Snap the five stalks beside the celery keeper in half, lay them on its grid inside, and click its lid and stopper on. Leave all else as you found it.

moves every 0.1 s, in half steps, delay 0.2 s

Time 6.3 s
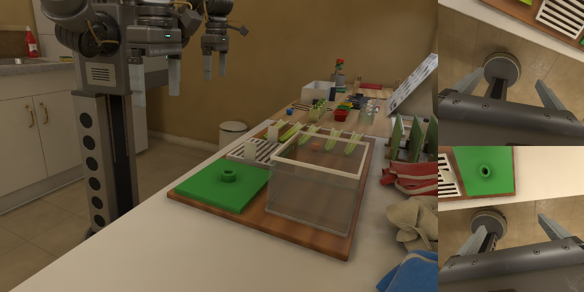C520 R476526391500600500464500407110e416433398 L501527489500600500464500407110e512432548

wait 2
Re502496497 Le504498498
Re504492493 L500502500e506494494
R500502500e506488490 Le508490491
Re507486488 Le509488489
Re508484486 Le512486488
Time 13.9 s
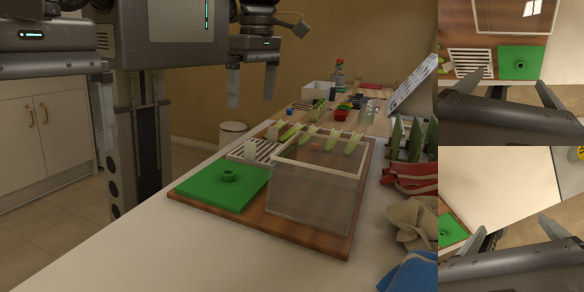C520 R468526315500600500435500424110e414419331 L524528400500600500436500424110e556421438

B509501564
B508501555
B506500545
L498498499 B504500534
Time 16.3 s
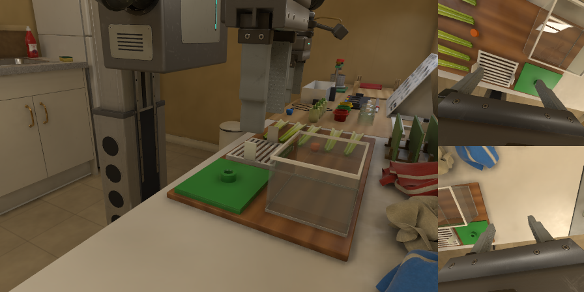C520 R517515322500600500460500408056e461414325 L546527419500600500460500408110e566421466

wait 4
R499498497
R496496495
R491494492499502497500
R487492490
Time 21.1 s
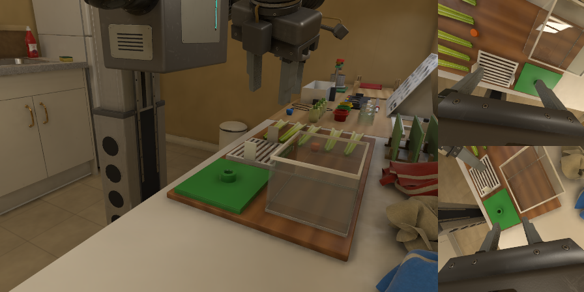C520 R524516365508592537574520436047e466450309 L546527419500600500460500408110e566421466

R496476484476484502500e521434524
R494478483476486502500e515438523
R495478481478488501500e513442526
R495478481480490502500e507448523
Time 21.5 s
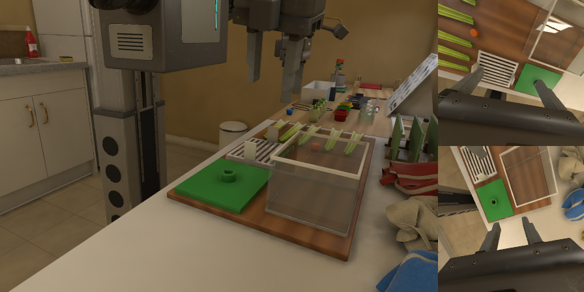C520 R524512363503597524581511443047e470440312 L546527419500600500460500408110e566421466

R493478480483492502500e505454524
R494480483483494502500e504460521
R494484483486496501500e502466517
R495486485487496502500e503470515
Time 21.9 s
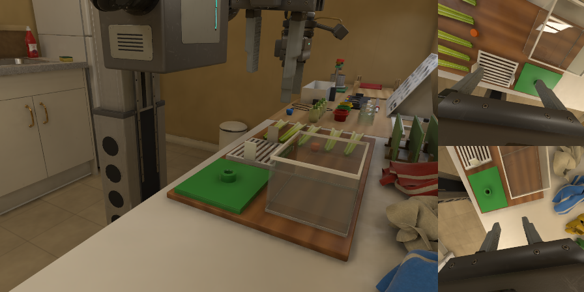C520 R523507359501599510585504448047e471429317 L546527419500600500460500408110e566421466

R495488488492496502500e499476513
R497492494495498501500
R499494497
R498496499497500501500
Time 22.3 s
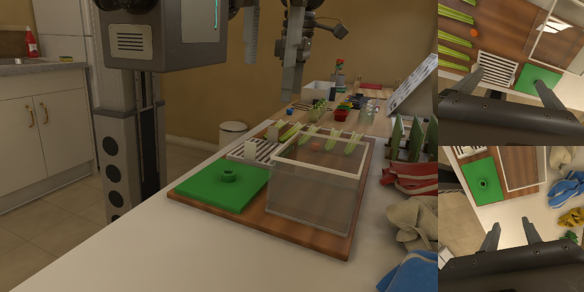C520 R522504356500600502587501450047e472423320 L546527419500600500460500408110e566421466

hold
R500500500
hold
hold
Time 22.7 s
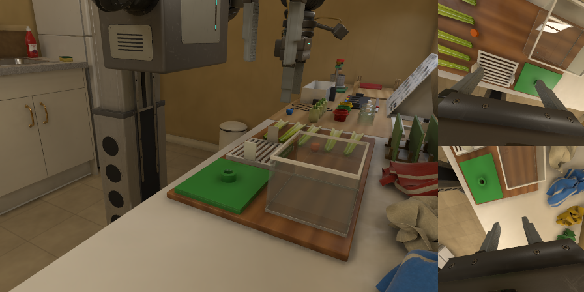C520 R521503355500600500587500450047e472422321 L546527419500600500460500408110e566421467

L500500500500494500460
L500500500500486500460
L500500500500474500460
L500500500500462500460
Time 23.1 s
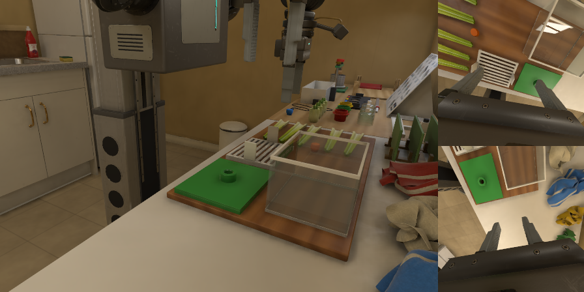C520 R522503355500600500587500450047e472422321 L546527419500600500463500407110e566422467

L500500500500446500460
L500500500500432500470
L499500502500418500500
L499500502500408500500
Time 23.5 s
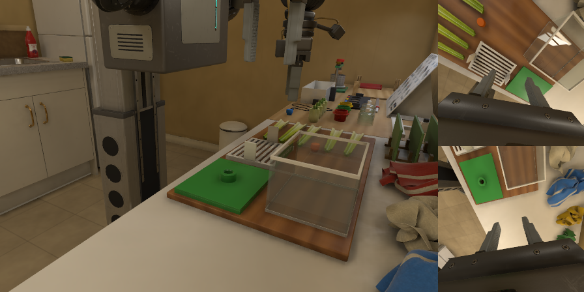C520 R522503355500600500587500450047e472422321 L546527418500600500492500400056e567423467

L500498500500402500500
L500500500500400500500e509512501
L500500500500400500500
L499500502500402500500
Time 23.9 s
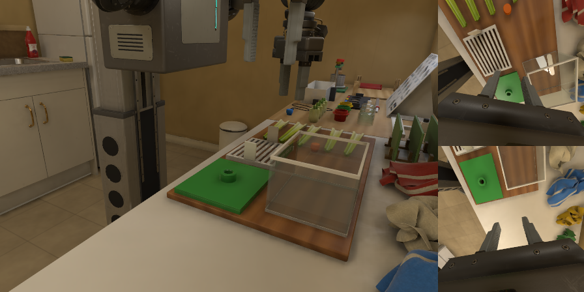C520 R522503355500600500587500450047e472422321 L546527418500600500553500415046e570426467

L500500500500402500500
L500500500500402500500
L502500501500400500500
L499500502500400500500
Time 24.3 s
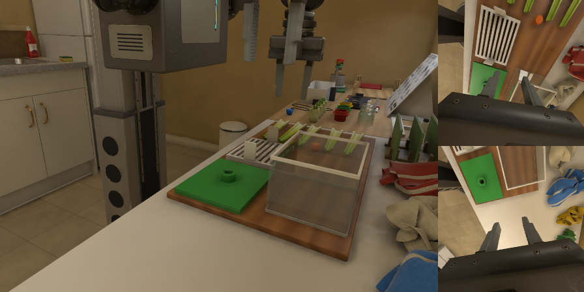C520 R522503355500600500587500450047e472422321 L546527419500600500595500467046e572429467

R501500505e500492504 L501500503500400500500e506510501
R501500514e503484511 L499500506500400500500
R501500533e511472520 L499498518500402500500
R503498558e529470526 L498500531500400500500
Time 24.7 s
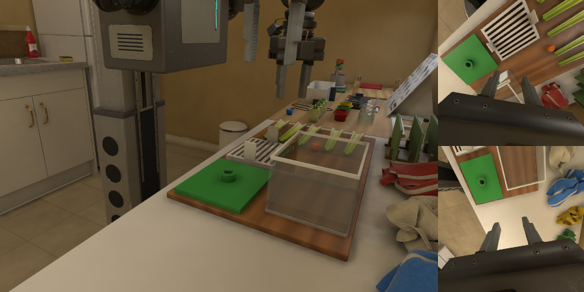C520 R522504356500600500587500450047e472421322 L546527419500600500590500543046e575433468

R507498587500500500500e549468536 L498500547500402500500
R509500612e568466547 L495502560500400500500
R509510623e584466563 L496504565500402500500
R508522628 L495510567502402501500
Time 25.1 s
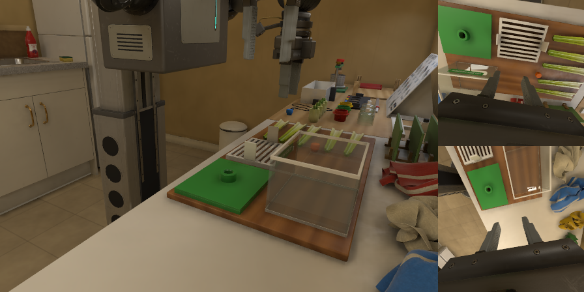C520 R522503369500600500587500450047e477416327 L545528426500600500550500587046e578435471

R508546625 L495522567502404501500
R506570620 L496534562502408501500
R506590615e640536601 L496544558500412500500
R508598609e638552609 L497548556500418500500
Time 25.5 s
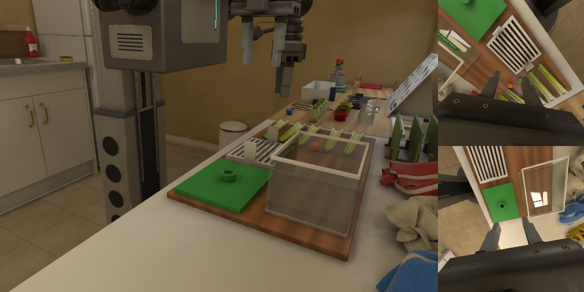C520 R524512397500600499587500450047e504412346 L544532441500600500477500597046e585440480

R508606597e628574610 L497552552500424500500
R506612589 L496554546502428501500
R504612565 L495554532502440501500
R503604541e570612551 L498550520500452500500
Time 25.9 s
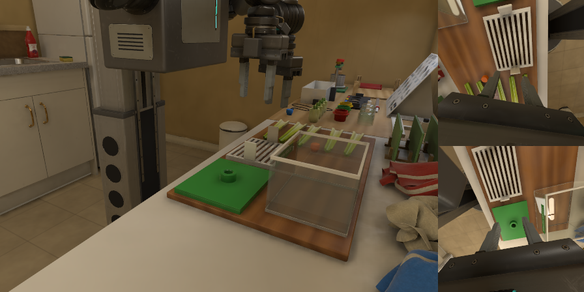C520 R525530415499600500587500450047e524421363 L544541450500600499434500575046e588446482

R503578518e542590523 L498538508500466500500
R501552505 L499524502500478500500
R500524500 L498510499
hold
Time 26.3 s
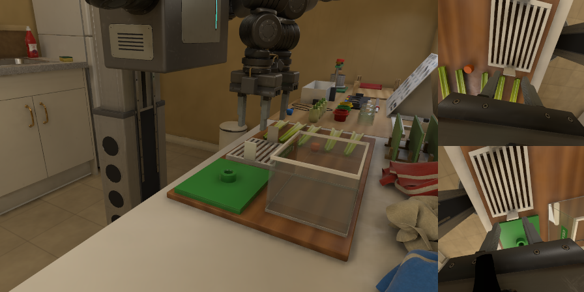C520 R526548422499600500587500450047e539441375 L543550454500600500414500552046e590455482

hold
hold
hold
R501516498 L503516499
R502532497 L503532499e502524497
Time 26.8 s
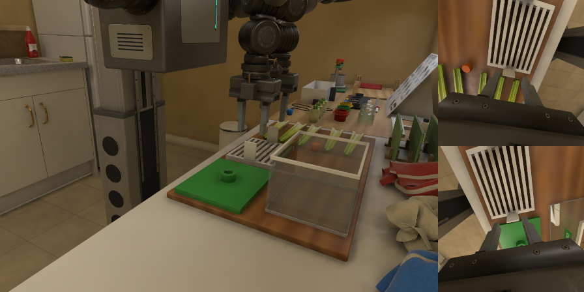C520 R526550422500600500587500450047e540445375 L543550454500600500413500550046e591456482

R502542497 L504542500
R502540497 L503540499
R500530500 L501530498
R500518500 L500518500
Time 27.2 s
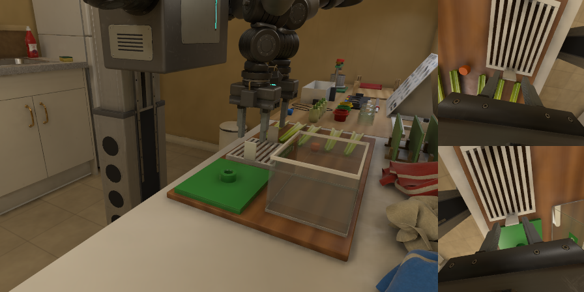C520 R526557422500600500587500450047e542452375 L544557454500600500413500550046e591463482

R499508502
hold
R500500500
R500500500501500498480 L500500500501498498480
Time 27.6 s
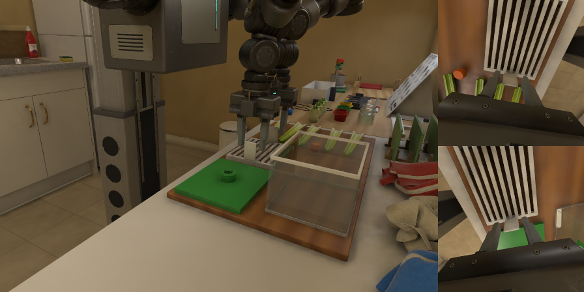C520 R526560422500600500587500450047e543455375 L544560454500600500413500550046e591465482

hold
R500502500 L498502499500500500500
hold
hold
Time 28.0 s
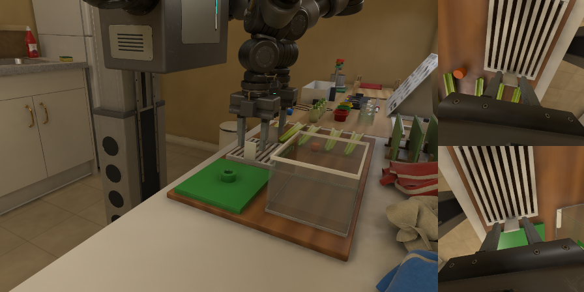C520 R526560422501600501587500450044e543455375 L544560454500600500413500549032e591465481

hold
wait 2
R500486500 L500486500
R501464498 L500466500
R502432497 L500432496
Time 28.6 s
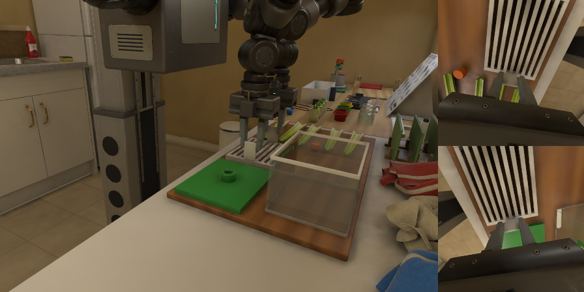C520 R526560422501600501587500450032e543455375 L544560454500600500413500549031e591465481

R502408492 L501408491
R504396477500500500500e452392467 L505396475
R511396458e436396444 L511396458
R519404437 L520404435
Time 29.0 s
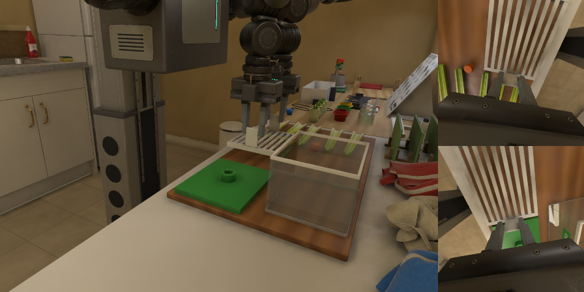C520 R526548421501600500587500450032e539443373 L545548453500600500413500549031e590454482

R523416421 L524418419
R530436406 L529438403e467452474
R532458398 L531460395e455450458
R536478391 L533480389e453468442
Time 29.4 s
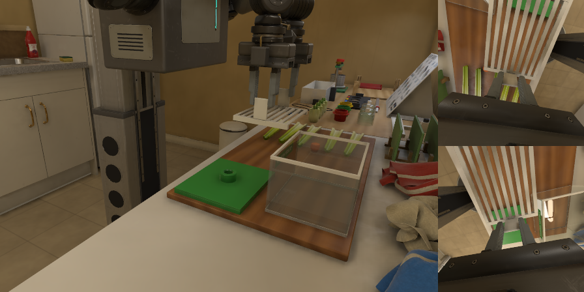C520 R530529410500600500587500451032e525425359 L548529441500600500413500550031e586438483

R536490387 L536492384498498499500e455492434
R537500385 L536500384e457512428
R538504388 L535504386e451516425
R536512396 L532512394
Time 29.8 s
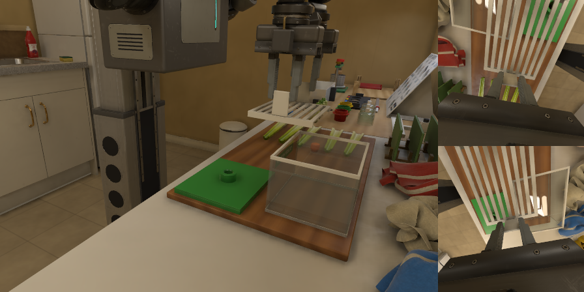C520 R536523388500600500587500451032e510424340 L555523420500600501414499550031e577431473

R528524412 L528524410
R521534436 L520534435
R514536460 L513536459
R508524482 L507524481
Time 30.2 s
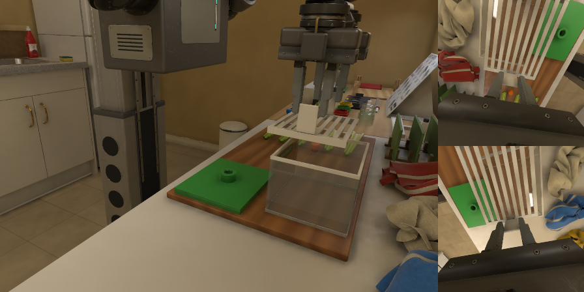C520 R543525367500600500587500451032e501429330 L561526399500600501413499550031e567436458

hold
L499500502
hold
hold
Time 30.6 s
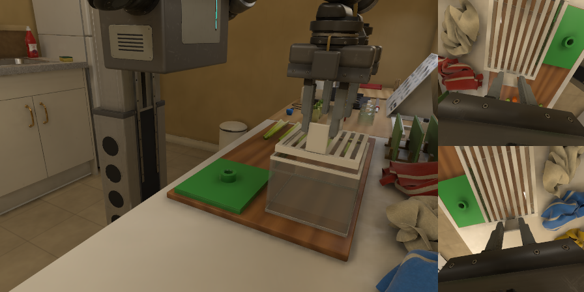C520 R545530362501600500587500451032e501433328 L563530393500600501413500550031e565440453

R502502501501500498500 L500502500
R502506501 L499504502501498498500
R501508503504500498500 L498506503
R501510503 L497508501
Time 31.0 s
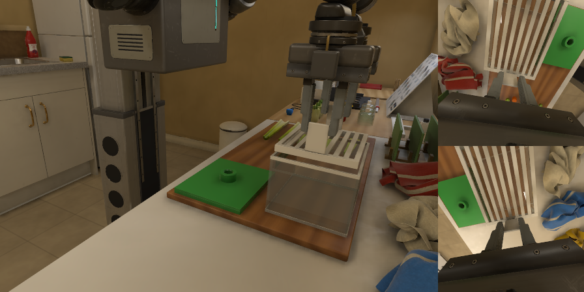C520 R545530362501600500587499451032e501433328 L563531394500600500413500550031e565441453

R499510502 L498510499
R500512500500500500500 L500510500500500500500
R500500500 L500500500
hold
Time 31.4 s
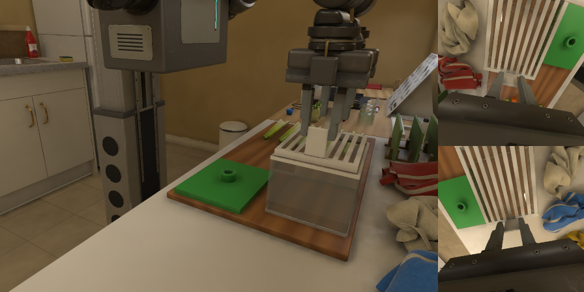C520 R545532362501600502587499451032e501435327 L563532394501600501413500549031e564442452

hold
R501498503
hold
hold
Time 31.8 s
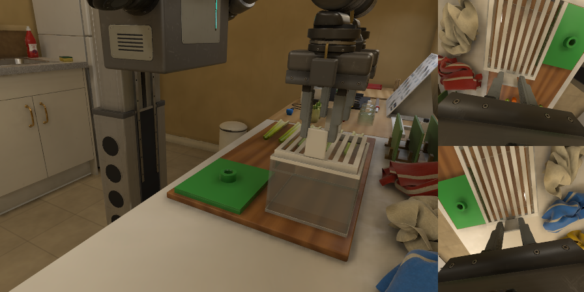C520 R545532362501600501587499451032e501435327 L563532394501600501413500549031e565442452

hold
R501492503 L499494502
R501486503 L499488502
hold
hold
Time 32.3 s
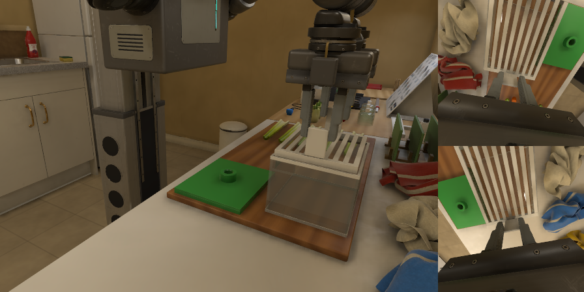C520 R545531362501600501588499452032e501435327 L563531394501600501413500549031e565441452

hold
hold
R500500500 L501502498
R500502500 L499504497
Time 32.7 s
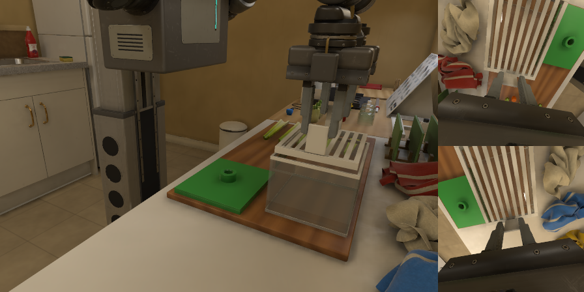C520 R545531362501600501588499452032e501434327 L563531394501600501413500549031e565441453

R500504500 L499506497
R500508500 L499510497
R500510500 L501512498
R501510503 L500512500
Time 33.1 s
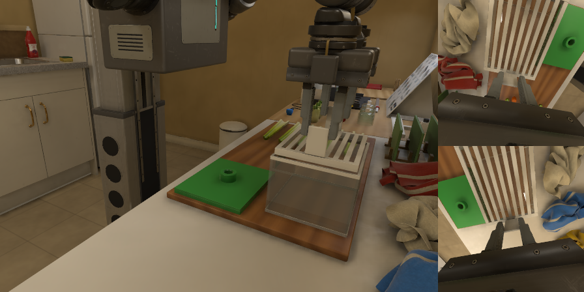C520 R545532362501600501587499451032e501435327 L563531394501600501413500549031e564441452

R500500500 L500498500
hold
hold
hold
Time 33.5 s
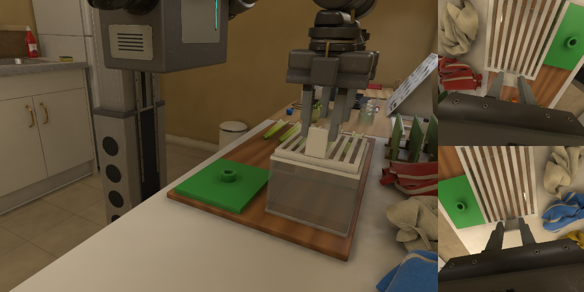C520 R545532362502600501588499452032e501435327 L563532394501600501413500549031e565442452

hold
hold
R502494501 L500492500
R500490500 L498486499
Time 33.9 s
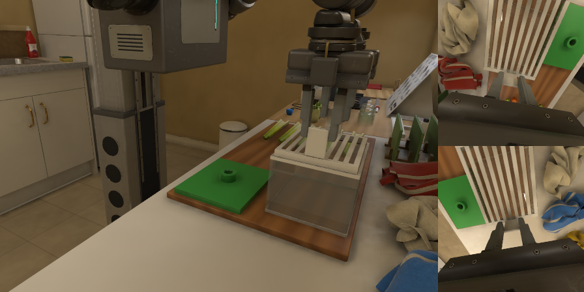C520 R545532362502600502588499452032e500436326 L563532393501600502413500549031e564442451

R499490502 L498488499500502500500
hold
hold
R502500501500500500500
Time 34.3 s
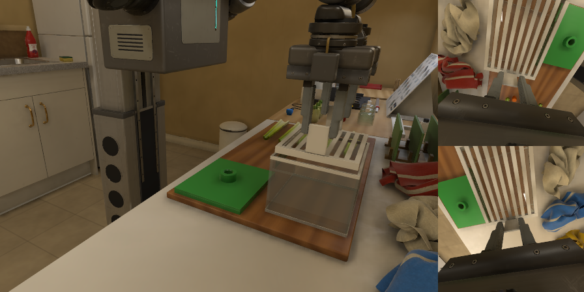C520 R545531362502600501587499451032e500435327 L563531393501600502413500549031e563441452

hold
R502502501 L499500502
R501504503 L499502502
R501506503 L501506503
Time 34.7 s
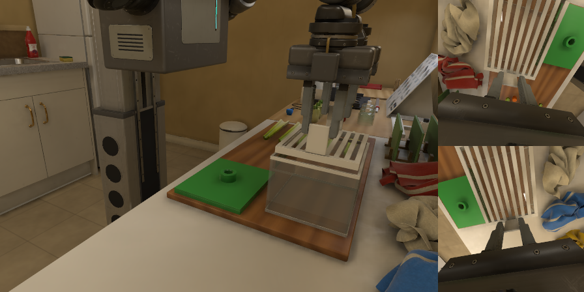C520 R545531362502600501587499451032e500435327 L563531393501600502413500549031e563441451

R501510503 L499510502
R502512501 L500512500
R502512501 L500510500
R500508500 L500508500
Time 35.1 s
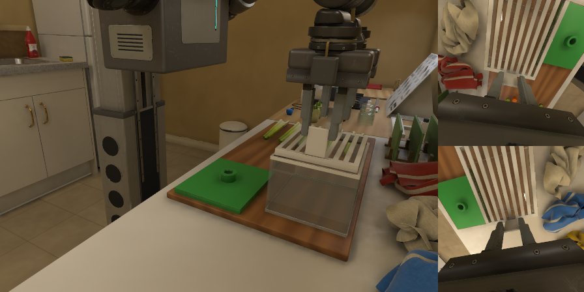C520 R545532362502600502587499451032e501435327 L563532394501600502413500549031e564442452

hold
hold
hold
hold
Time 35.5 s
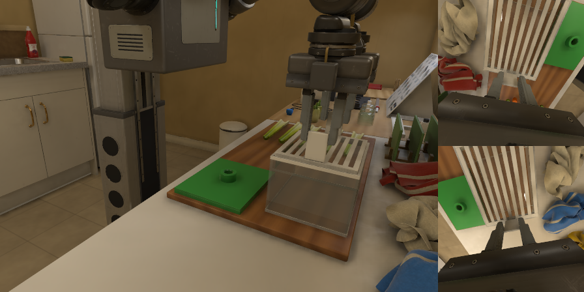C520 R545534362502600501587499451032e501437326 L563534394501600502413500549031e564443451

R500514500 L500512500
R500530500 L498530499
R500556500 L498554499
R503572499 L500570500
R502582501e528552503 L500582500
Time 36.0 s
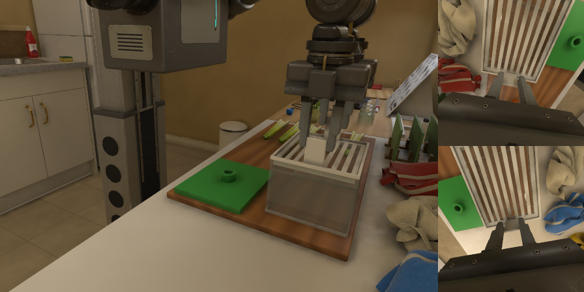C520 R545538362502600501587499451032e502439326 L563538394501600502413500549031e565445451

R500580500e523552500 L498580499
R499562502e517554498 L498562499
R499546502e505552491 L497544501e505544496
R500528500e503536495 L498528499
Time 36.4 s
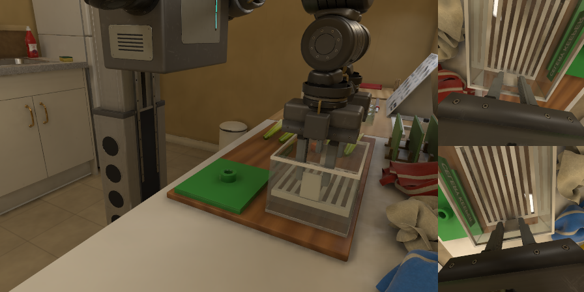C520 R545553362501600502587500451032e507449326 L563553394501600502413500549031e566456449

R500518500500500500511 L498516499500500500511
R500508500 L498506499
L497502501
R500502500
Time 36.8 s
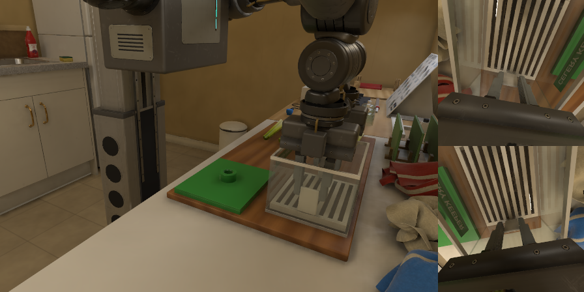C520 R545559362501600501587500451032e508456325 L563559394501600502413500549031e566462448

hold
R500500500
hold
L500500500
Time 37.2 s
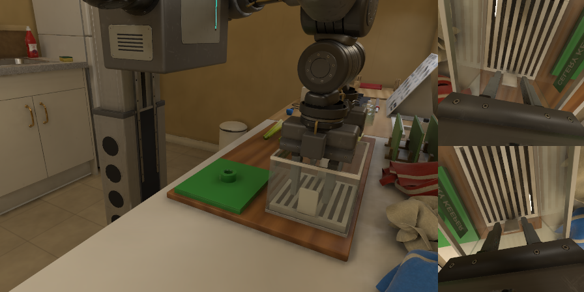C520 R545559362501600501587499451043e508457325 L563559394501600502413500550042e566463448

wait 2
R499482502 L500482500
R501460503 L498460499
R501432503 L498432499
R500412507500500500492 L497414501500500500497
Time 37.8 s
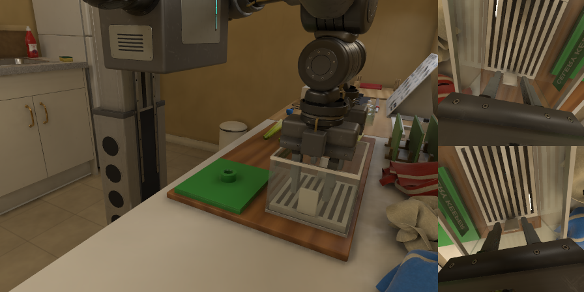C520 R545557362501600501587499451043e508456325 L563557394501600502413500550042e566462448

R502406517 L501408510
R504414528e495438516 L502416524499500502500
R506442545500500500500e513452526 L507442544
R508470561501500498500 L510470562496500502500
